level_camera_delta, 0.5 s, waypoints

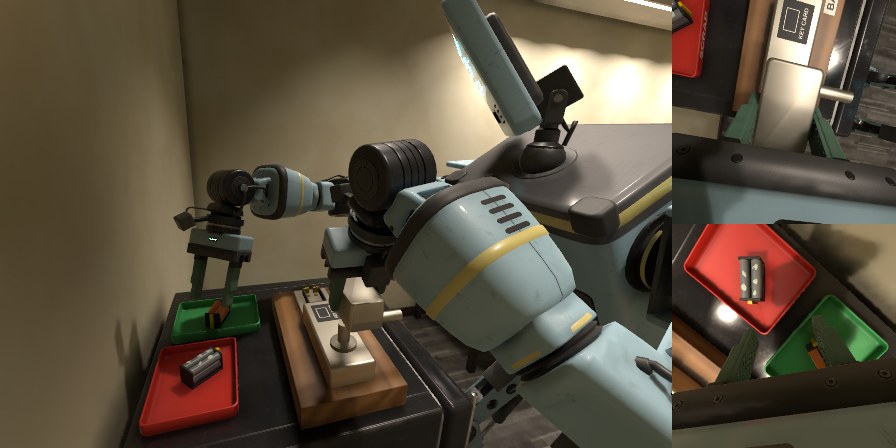R -222 307 539, -12 94 -33, -94 -1 34, 61. L 36 234 418, -12 92 36, 95 0 30, 49. Base. Camera 413, 1 28 96, 100 -4 0

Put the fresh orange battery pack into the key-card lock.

R475506598501465500503 L500500500500500500491 B500500500
